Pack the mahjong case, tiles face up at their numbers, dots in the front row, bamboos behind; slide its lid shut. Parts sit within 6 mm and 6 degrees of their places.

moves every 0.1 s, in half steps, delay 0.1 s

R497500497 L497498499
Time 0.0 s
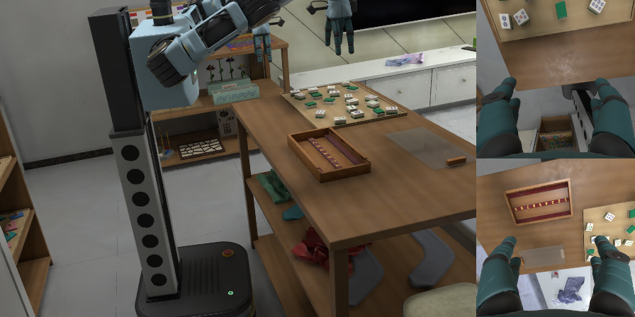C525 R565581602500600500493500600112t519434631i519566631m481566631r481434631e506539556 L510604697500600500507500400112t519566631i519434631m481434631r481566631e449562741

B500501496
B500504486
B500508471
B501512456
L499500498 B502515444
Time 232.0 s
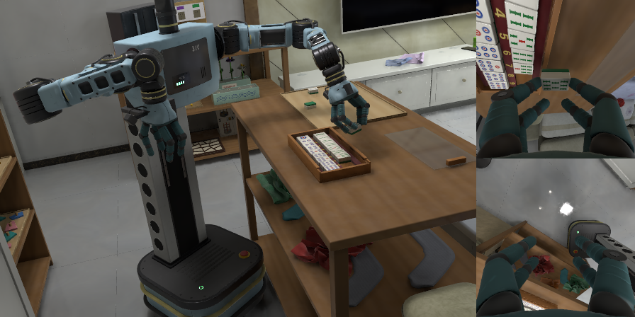C525 R441616519501600500425501566056t519464631i519536631m481536631r481464631e366578527 L571636577531590468590484541036t518526631i519473631m481482629r481518630e548584671

L458550411498530496500i500504499m500497500r500503500
L476542449t500498500m500497501
L488528477t500497500i500505499m500499500r500501500
Lt500494499i500510498m500504499r500496499
Lt500493499i500511498m500506499r500494499
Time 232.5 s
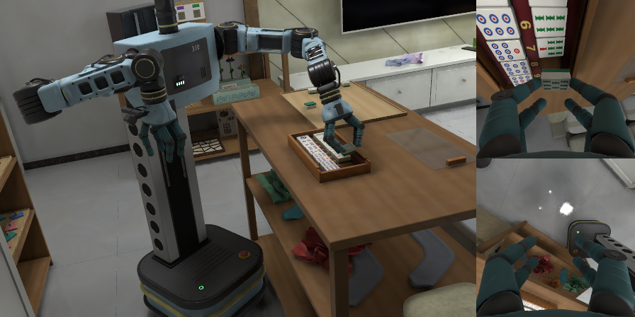C525 R441616519501600500425501566056t519464631i519536631m481536631r481464631e366578527 L562644559525589463596482522037t518526631i519473631m481477631r481522630e545588656

Li500509498m500504499r500496499
Lt500495499i500507499m500501500r500499500
Lt500496499i500506499m500498501r500502501
Lt500497499i500505499m500496501r500504501
Lt500498499i500505499
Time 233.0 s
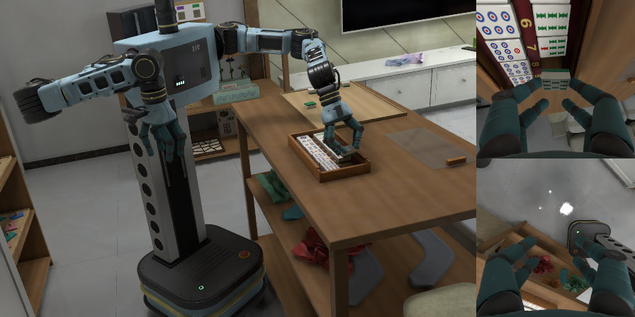C525 R441616519501600500425501566056t519464631i519536631m481536631r481464631e366578527 L562644558525589462596482522036t518526631i519473631m481481630r481518630e545588656

Li500504499m500497500r500503500
Lm500498500r500503500
hold
Lt500495499i500508498m500502499r500498499
Lt500493499i500511498m500506499r500494499
L502498504t500492498i500512497m500507498r500492498
Lr500494499
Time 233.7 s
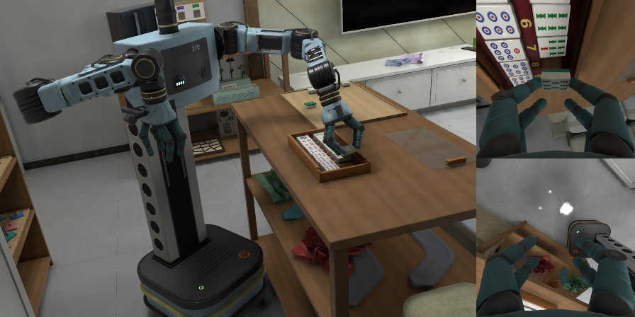C525 R441616519501600500425501566056t519464631i519536631m481536631r481464631e366578527 L562644558525589462596482522036t518526631i519474631m481479630r481521630e545588656

Lt500495499i500510498m500501500r500499500
Lt500496499i500508498m500497501r500503501
Lt500497500i500506499m500496502r500505502
Lt500497500i500505499m500495501
Lt500498500r500504501
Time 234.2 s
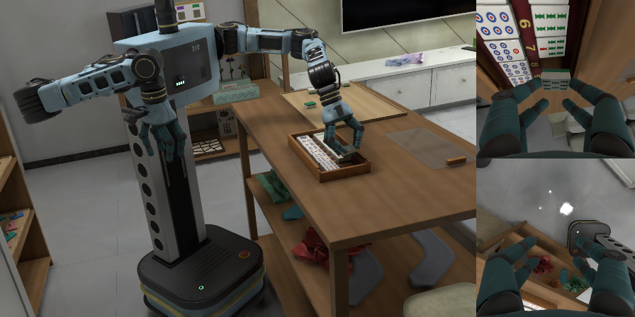C525 R441616519501600500425501566056t519464631i519536631m481536631r481464631e366578527 L562644559525589462596482522036t518526631i519474631m481481630r481519630e545588656

Li500504499m500497500
L498506505m500497500r500503500
L497516508499502503500i500503499
L497528508e500504504
L499534507499502503500t500497499i500506499m500501500r500499500e498512501
